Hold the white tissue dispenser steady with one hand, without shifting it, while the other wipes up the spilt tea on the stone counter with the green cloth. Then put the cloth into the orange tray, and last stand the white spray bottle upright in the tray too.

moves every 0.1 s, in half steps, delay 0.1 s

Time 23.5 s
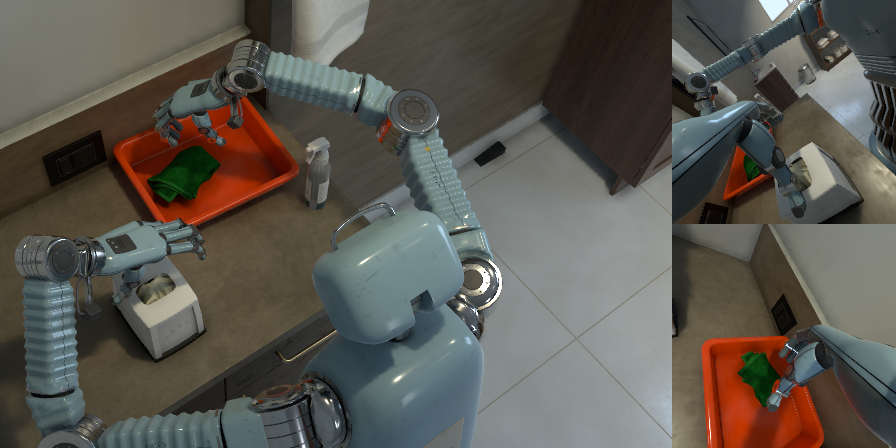C557 R463841512526596496406527522078t516542628i525636628m506638627r489635622l473637606e559798493 L454835429499600499422498438108t516491619i524330618m507329618r488329613l472333591e433832352

R580426491504512514500t500506500i500496500
R593444492507514517500t500498500i500502500e623474501
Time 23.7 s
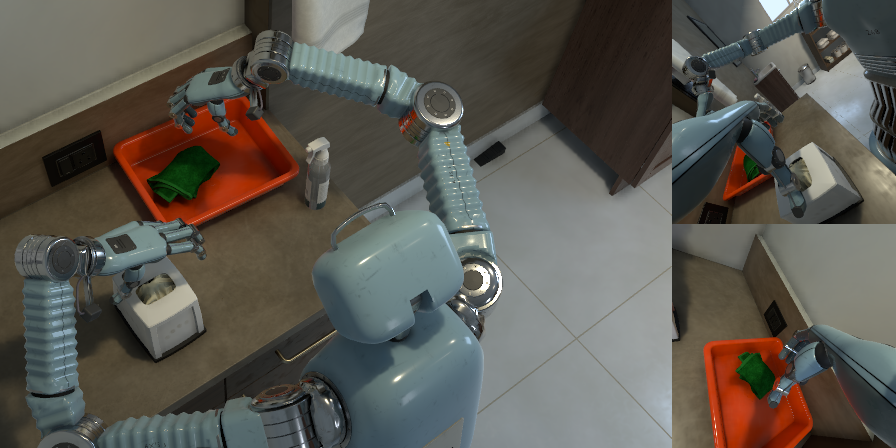C557 R470831511521598497406521526070t516546628i525632628m506634627r489635622l473637606e569794494 L454835429499600499422498438108t516491619i524330618m507329618r488329613l472333591e433832352

R605466491507516520500
R610484490505516521500
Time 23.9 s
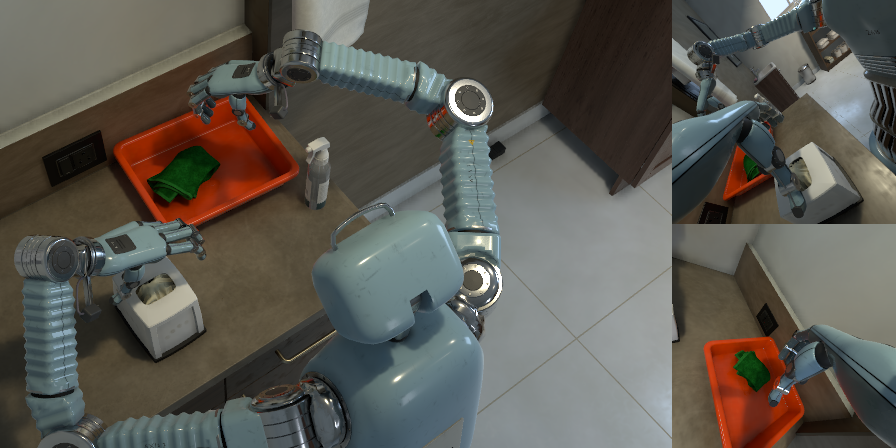C557 R483824510512599500406511533070t516547628i525632628m506634627r489635622l473637606e590791494 L454835429499600499422499438108t516491619i524330618m507329618r488329613l472333591e433832352

R612496491505518521500
R613500489507518520500
